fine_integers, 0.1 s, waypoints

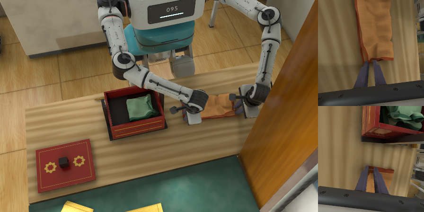R 474 -28 20, -34 1 -94, -93 12 34, 18. L 507 199 19, -34 1 -94, -93 12 34, 16. Base. Camera 1152 -358 1227, -53 16 -84, 28 96 1
47386,-2835,1975,19010,-21511,-3445,1768,50715,19937,1934,18973,-21518,-3508,1590,0,0,0

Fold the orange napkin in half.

47339,-2785,1979,18987,-21515,-3464,1768,50613,19933,1996,18973,-21504,-3526,1843,0,2,1
